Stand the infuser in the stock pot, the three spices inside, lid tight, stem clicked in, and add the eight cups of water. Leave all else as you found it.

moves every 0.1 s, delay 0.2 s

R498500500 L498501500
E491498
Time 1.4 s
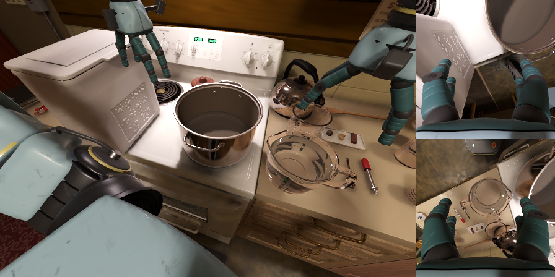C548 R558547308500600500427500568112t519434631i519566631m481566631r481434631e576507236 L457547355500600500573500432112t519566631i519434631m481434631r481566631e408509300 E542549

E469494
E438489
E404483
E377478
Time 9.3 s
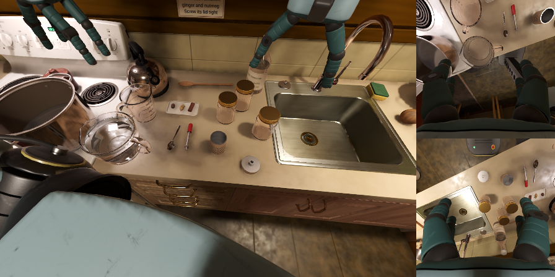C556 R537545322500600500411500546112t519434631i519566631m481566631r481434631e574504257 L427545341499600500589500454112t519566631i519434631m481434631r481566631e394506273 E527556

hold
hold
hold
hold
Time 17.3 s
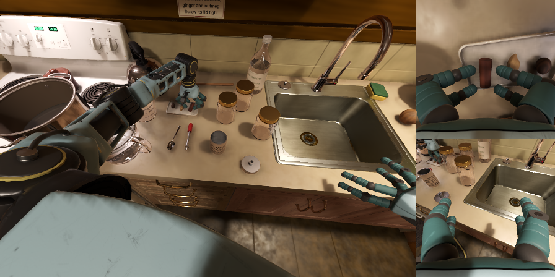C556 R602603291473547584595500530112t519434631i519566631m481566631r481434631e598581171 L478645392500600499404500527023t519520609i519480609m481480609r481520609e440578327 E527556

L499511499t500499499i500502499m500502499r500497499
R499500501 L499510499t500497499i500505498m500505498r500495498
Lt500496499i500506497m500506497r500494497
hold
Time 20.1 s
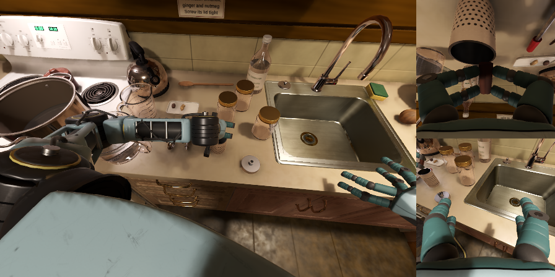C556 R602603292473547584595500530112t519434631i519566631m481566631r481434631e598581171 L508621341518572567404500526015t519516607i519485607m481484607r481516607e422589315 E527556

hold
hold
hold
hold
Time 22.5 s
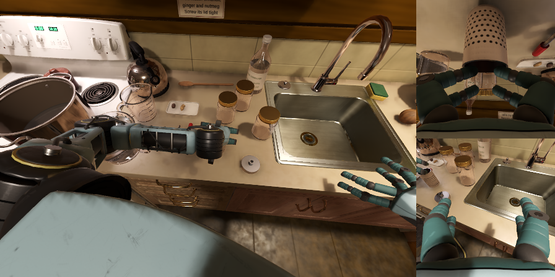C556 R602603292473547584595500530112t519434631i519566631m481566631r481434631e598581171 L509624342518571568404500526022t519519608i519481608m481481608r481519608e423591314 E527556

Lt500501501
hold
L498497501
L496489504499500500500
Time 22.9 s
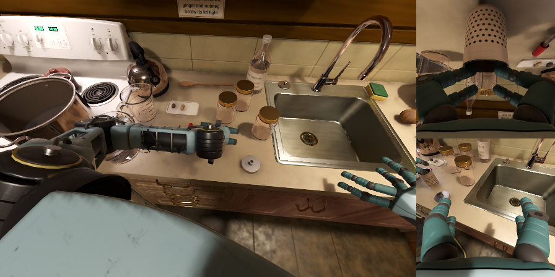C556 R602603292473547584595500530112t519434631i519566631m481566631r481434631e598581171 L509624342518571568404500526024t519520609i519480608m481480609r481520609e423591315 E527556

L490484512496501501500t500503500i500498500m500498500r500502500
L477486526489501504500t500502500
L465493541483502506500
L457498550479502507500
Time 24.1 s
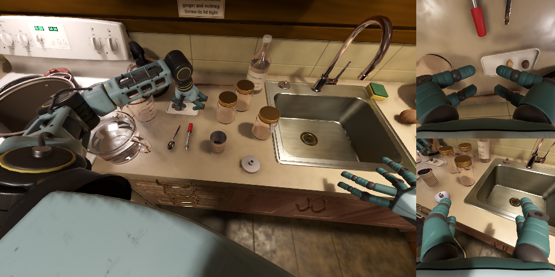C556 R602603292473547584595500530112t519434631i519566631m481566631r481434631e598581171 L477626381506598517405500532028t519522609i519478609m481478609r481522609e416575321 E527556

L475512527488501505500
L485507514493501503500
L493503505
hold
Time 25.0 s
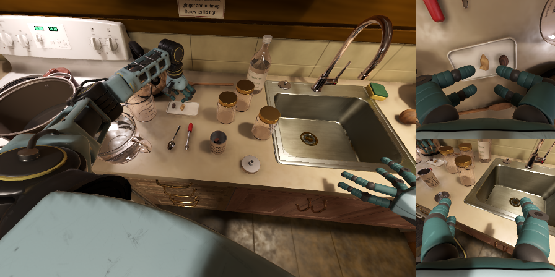C556 R602603291473547584595500530112t519434631i519566631m481566631r481434631e598581171 L467631392500600500406500534028t519522609i519478609m481478609r481522609e427574326 E527556

L500499498
hold
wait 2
L500509499
L500519499
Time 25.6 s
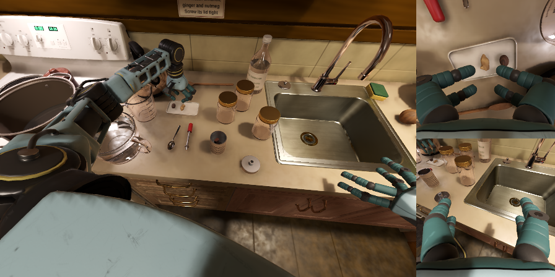C556 R602603291473547584595500530112t519434631i519566631m481566631r481434631e598581171 L467631391500600500406500534028t519522609i519478609m481478609r481522609e427574326 E527556

L501528498
L501531498
L500527499
L500521499t500495500i500505500m500505500r500495500
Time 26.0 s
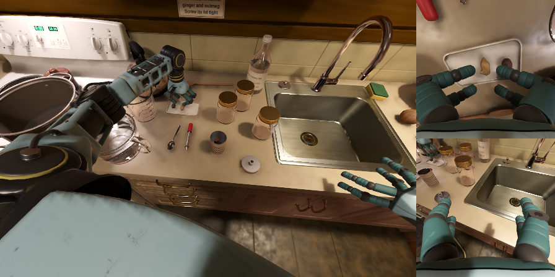C556 R602603291473547584595500530112t519434631i519566631m481566631r481434631e598581171 L467640391500600499406500534028t519522609i519478609m481478609r481522609e429577325 E527556

L500516499
L499512499
L500508499t500498499i500502499m500502499r500497499
Lt500499500i500500501m500500501r500499500
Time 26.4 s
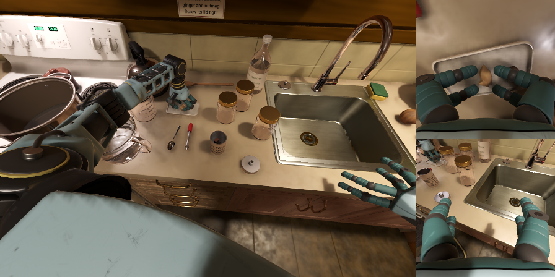C556 R602603291473547584595500530112t519434631i519566631m481566631r481434631e598581171 L467645391500600499406500534020t519518609i519482609m481482609r481518609e431579325 E527556

Li500501501m500500501
Lt500496501i500504501m500504501r500496501
hold
L499502499t500496501i500505501m500505501r500496501
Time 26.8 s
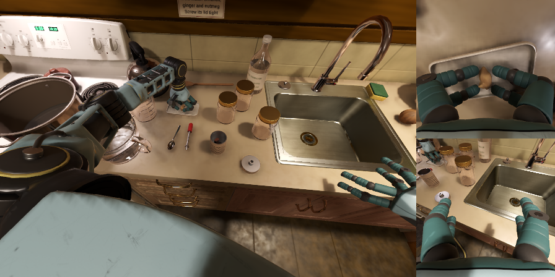C556 R602603292473547584595500530112t519434631i519566631m481566631r481434631e598581171 L467646392500600500406500534014t519515609i519484609m481484609r481515609e431579325 E527556

Lt500495500i500505500m500505500r500495500
Li500505500m500505500
Lt500495500i500505500m500505500r500495500
Lt500501501i500499501m500504501r500501501
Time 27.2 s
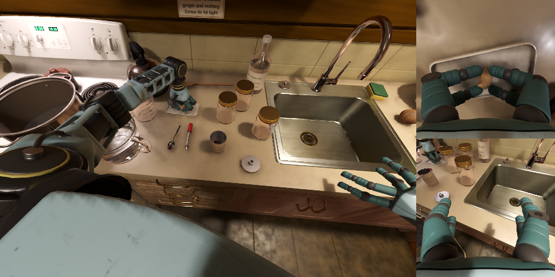C556 R602603292473547584595500530112t519434631i519566631m481566631r481434631e598581171 L467646392500600500406500534005t519510609i519489609m481490609r481511609e431579325 E527556

Lt500500499i500501500m500501500r500499500
Lt500498498i500503497m500502497r500497497
Lt500496497i500506496m500504496r500494496
Lm500505496r500493496
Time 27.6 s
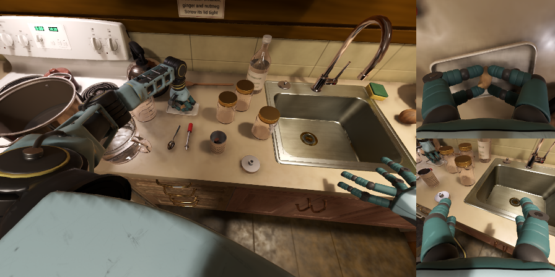C556 R602603292473547584595500530112t519434631i519566631m481566631r481434631e598581171 L467646392500600500406500534004t519510608i519490608m481491608r481511608e431579325 E527556

hold
Lt500498499i500503499m500502499r500496498
Lt500499501i500501501m500501501r500498499
Lt500499500
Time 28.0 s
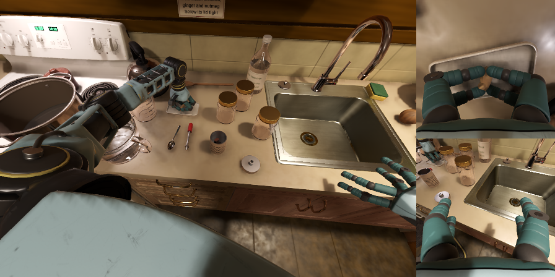C556 R602603292473547584595500530112t519434631i519566631m481566631r481434631e598581171 L467646392500600500406500534001t519509607i519492606m481492607r481509608e431579325 E527556

hold
hold
hold
L500497499
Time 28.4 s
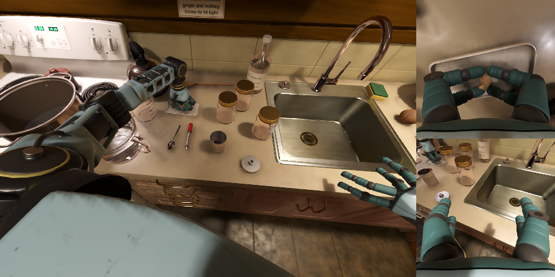C556 R602603292473547584595500530112t519434631i519566631m481566631r481434631e598581171 L467646392500600500406500534001t519509608i519491607m481492608r481509608e431579325 E527556

L500492499
L501483497500499500500
L503475494500497500500m500502498r500497498
L511467483500492500500e485491499
L519463472500487500500
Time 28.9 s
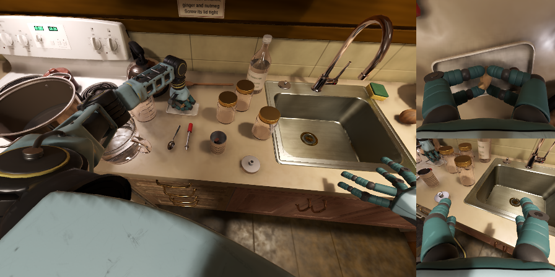C556 R602603291473547584595500530112t519434631i519566631m481566631r481434631e598581171 L468641390500600500406500533002t519509609i519491608m481492609r481509608e429578324 E527556

L527462462500483500500t500497498i500502499m500503497r500497497
L531464457500481500500
L534470453499481500500t500497497i500503498m500504497r500496496
L536479449499482500500
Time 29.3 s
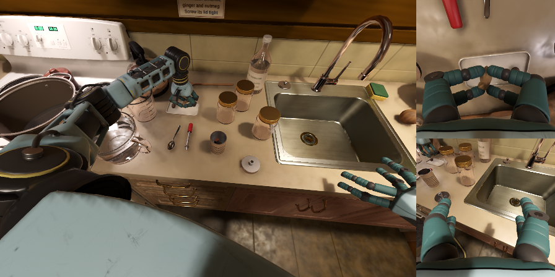C556 R602603291473547584595500530112t519434631i519566631m481566631r481434631e598581171 L476629380500600501401500517002t519509609i519491607m481492607r481509608e424576324 E527556

L538489447499484499500
L539496446499486499500
L539500445499486499500
L540502445499486500500t500497497i500502500m500502499r500496498
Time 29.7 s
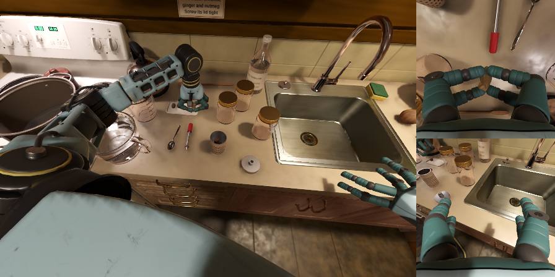C556 R602603292473547584595500530112t519434631i519566631m481566631r481434631e598581171 L488624363500600501400500497001t519509608i519492607m481493607r481508607e424579323 E527556

L540502445498486500500
L538502448499487500500
L532502455499490499500e521511499
L524501465499492499500e516505501
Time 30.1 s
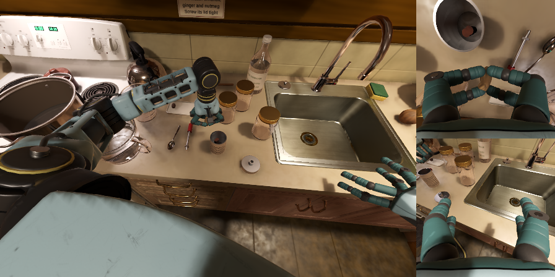C556 R602603292473547584595500530112t519434631i519566631m481566631r481434631e598581171 L501625346499600501402499481001t519509608i519492607m481492607r481508607e430584322 E527556

L514500479e510500502
L506500490
hold
hold
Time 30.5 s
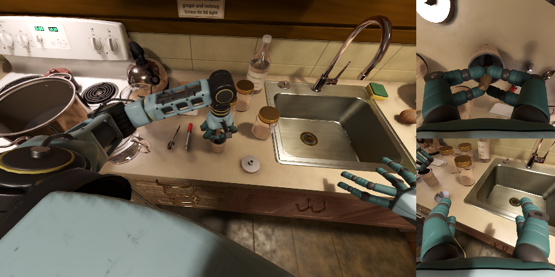C556 R602603292473547584595500530112t519434631i519566631m481566631r481434631e598581171 L507625337500600500403500474001t519509608i519492607m481492607r481508607e434585322 E527556

hold
hold
Lt500496497i500501501
L498500500
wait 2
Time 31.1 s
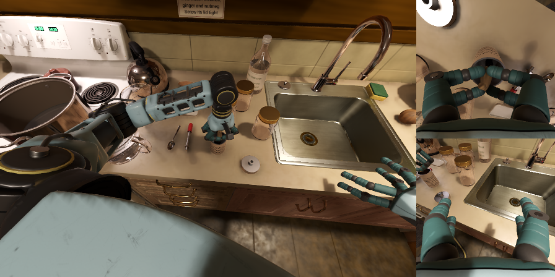C556 R602604292473547584595500530112t519434631i519566631m481566631r481434631e598581171 L508625337500600500403500474001t519509608i519492607m481492607r481508607e434585322 E527556

hold
L499504499t500497497m500502499r500497498
L499507499t500499499i500501500m500501500r500499500
L499507499t500501500i500499500m500499500r500501500
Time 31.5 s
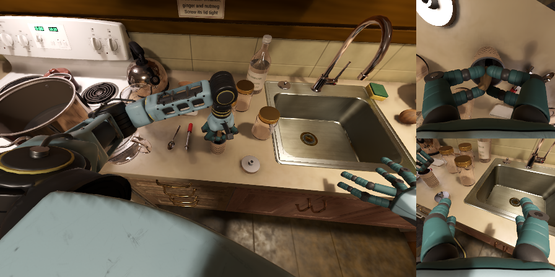C556 R602604292473547584595500530112t519434631i519566631m481566631r481434631e598581171 L508626337500600500403500474001t519509608i519491607m481492607r481508607e434585322 E527556

Lt500503500i500497500m500497500r500503500
Lt500505500i500494500m500495500r500505500
Lt500512500i500487501m500487500r500513500
Lt500510500i500490501m500489501r500511501
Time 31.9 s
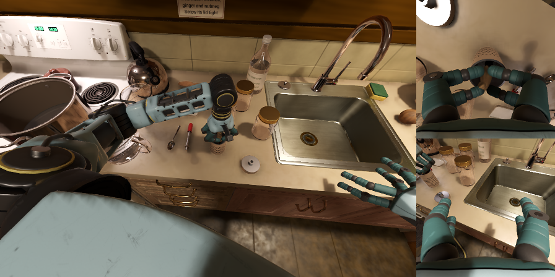C556 R602604292473547584595500530112t519434631i519566631m481566631r481434631e598581171 L508627337500600500403500474009t519513609i519488607m481489608r481512608e434586322 E527556

Lt500507500i500493501r500508501
Li500497501m500496501
Lm500497501r500502501
hold
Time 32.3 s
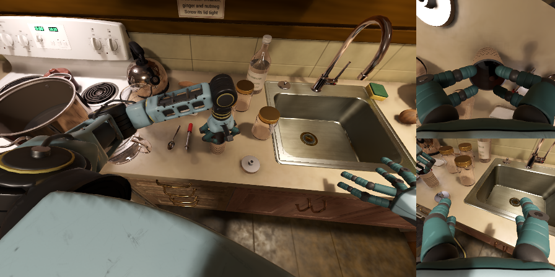C556 R602604292473547584595500530112t519434631i519566631m481566631r481434631e598581171 L508627337500600500403500474026t519522609i519479609m481479609r481521608e434586322 E527556

L497496501500499500500m500498501
L495487504500497500500r500502501
L487483514499491499500t500504501i500495501m500495501r500505501e490488505
L475486528498481497500m500496501r500504501
L464492541497473496500i500496501m500497501
L458496548497468496500m500499500
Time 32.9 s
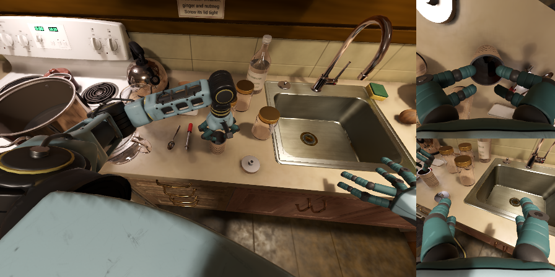C556 R602604292473547584595500530112t519434631i519566631m481566631r481434631e597581171 L504623341501600499406501465032t519524609i519476609m481475610r481524609e431583323 E527556

L456499551497467496500
L456501551497466496500
L456503551497466495500
L456505551497466495500
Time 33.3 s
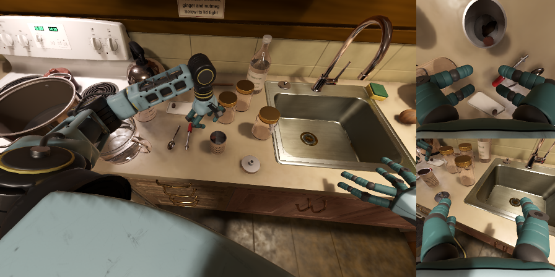C556 R602603291473547584595500530112t519434631i519566631m481566631r481434631e598581171 L493622355506600496423502437035t519525610i519475610m481474610r481525610e422580321 E527556

L456507550497467496500
L456509549497467496500
L457511549498467496500
L458513548498468496500
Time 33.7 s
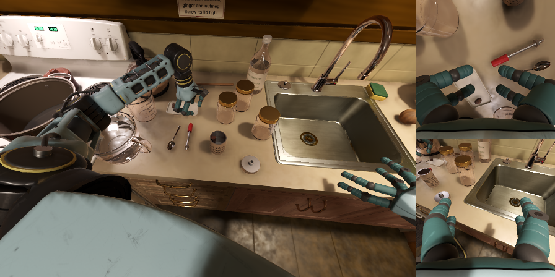C556 R602603291473547584595500530112t519434631i519566631m481566631r481434631e598581171 L477625375514599495457502410035t519525610i519475610m481475610r481525610e418578320 E527556

L462513543498471497500
L469512535499476497500
L479508523499483498500
L489504512
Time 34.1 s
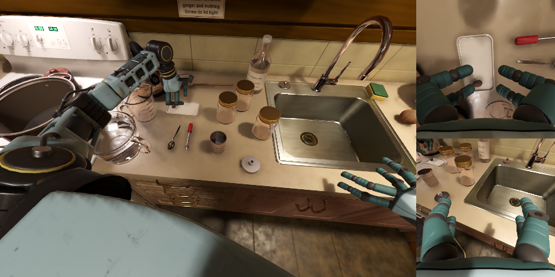C556 R602603291473547584595500530112t519434631i519566631m481566631r481434631e598581171 L464629390520598498491500400035t519525610i519474610m481475610r481525610e421578322 E527556

L496501504
hold
hold
hold
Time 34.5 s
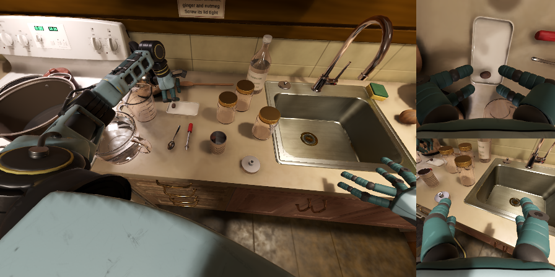C556 R602603291473547584595500530112t519434631i519566631m481566631r481434631e598581171 L461630393521598499499499400035t519525610i519474610m481475610r481525610e422577322 E527556

hold
hold
L501499499
hold
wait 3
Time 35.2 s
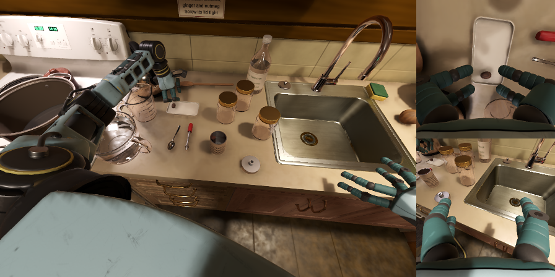C556 R602603291473547584595500530112t519434631i519566631m481566631r481434631e598581171 L461630393521598499499500400035t519525610i519474610m481475610r481525610e422577322 E527556

L500509498
L500519498501499500500
L500529498501498500500
L499532498
L499528498
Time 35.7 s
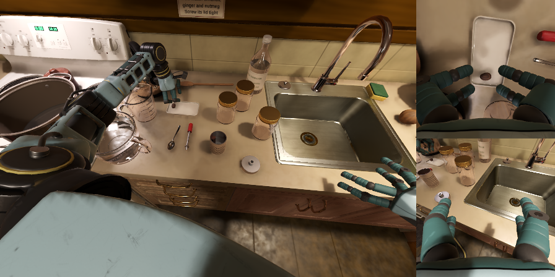C556 R602603291473547584595500530112t519434631i519566631m481566631r481434631e598581171 L462635393521598500499500400035t519525610i519474610m481475610r481525610e423579322 E527556

L500521499500499500500t500496499i500504499m500504499r500496499
L500516499
L500513499t500496499m500504499
L500509498t500495500i500505500m500505500r500495500
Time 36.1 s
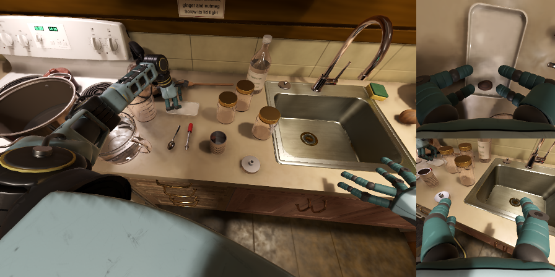C556 R602603291473547584595500530112t519434631i519566631m481566631r481434631e598581171 L462644393521598500501500400030t519523609i519477609m481477609r481523609e425582321 E527556

Li500505500m500504501r500496501
Lt500495500i500505500m500504501r500496501
L499506500500500500500t500495500i500505500m500498501r500502501
Lt500495500i500505500m500498501
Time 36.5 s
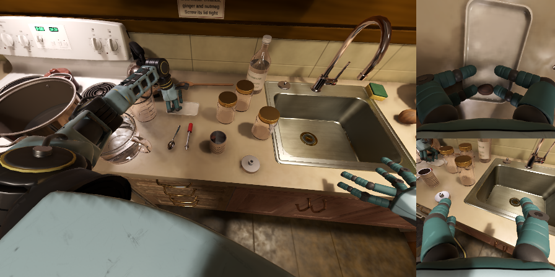C556 R602603292473546584595500530112t519434631i519566631m481566631r481434631e598581172 L462645394520598500501500400021t519518609i519481609m481480608r481520608e425582322 E527556

L499505500t500495500i500505500
Lt500495500i500505500
Lt500495500i500505500
Lt500495500i500505500
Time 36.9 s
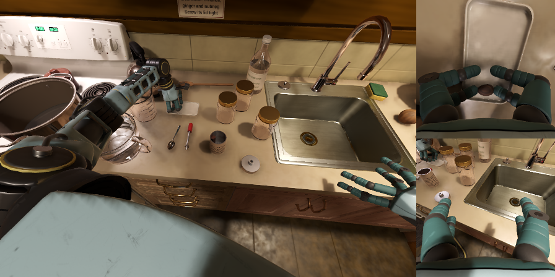C556 R602604292473547584595500530112t519434631i519566631m481566631r481434631e598581172 L462645394520598500501500400008t519512609i519487609m481480607r481520607e425582322 E527556

Lt500495500i500505500
Lt500495500i500505500
Lt500500499i500501499m500499502r500501502
Lt500499498i500503497m500502500r500498500
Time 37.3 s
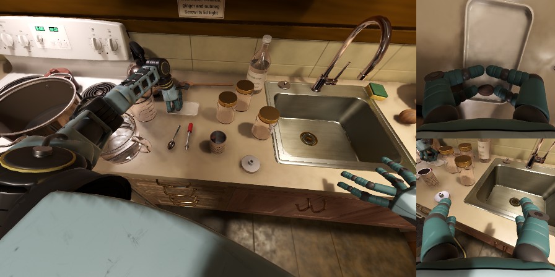C556 R602603292473547584595500530112t519434631i519566631m481566631r481434631e598581172 L462645394520598500501500400000t519506609i519492609m481480607r481520607e425582322 E527556

Lt500500499i500501498m500501501r500499501
Lt500499499i500502498m500502501r500498501
Li500501499m500500501r500499501
hold
Lt500500499
Lt500500499
Lt500499500
Lt500499500
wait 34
